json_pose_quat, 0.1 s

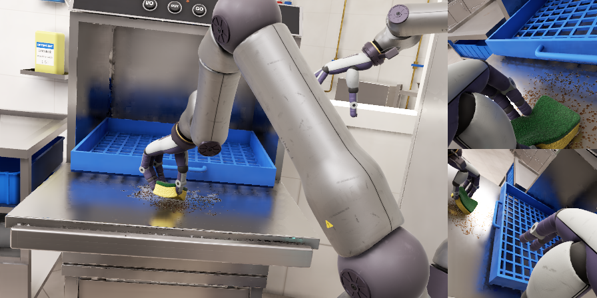R 442 -219 268, 11 7 -99, 82 56 13, 106, tips 16 -12 136, 28 115 137, 6 116 138, -18 116 134. L 598 152 58, 11 -16 -98, -96 -27 -6, 40, tips 17 -18 138, 25 -76 138, 5 -73 139, -13 -68 135. Camera -219 730 405, 72 -65 -24, -65 -75 11
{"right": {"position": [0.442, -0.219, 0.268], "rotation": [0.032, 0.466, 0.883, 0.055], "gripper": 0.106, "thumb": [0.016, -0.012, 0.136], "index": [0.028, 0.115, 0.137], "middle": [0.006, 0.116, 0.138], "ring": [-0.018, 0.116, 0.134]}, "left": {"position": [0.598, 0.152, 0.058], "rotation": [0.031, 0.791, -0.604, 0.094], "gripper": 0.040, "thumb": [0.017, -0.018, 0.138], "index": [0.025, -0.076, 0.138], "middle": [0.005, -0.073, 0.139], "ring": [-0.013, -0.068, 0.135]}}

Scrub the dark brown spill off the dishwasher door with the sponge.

{"right": {"position": [0.442, -0.220, 0.268]}, "left": {"position": [0.593, 0.160, 0.049], "gripper": 0.025, "thumb": [0.017, -0.027, 0.137], "index": [0.025, -0.073, 0.137], "middle": [0.005, -0.069, 0.137], "ring": [-0.013, -0.067, 0.133]}}
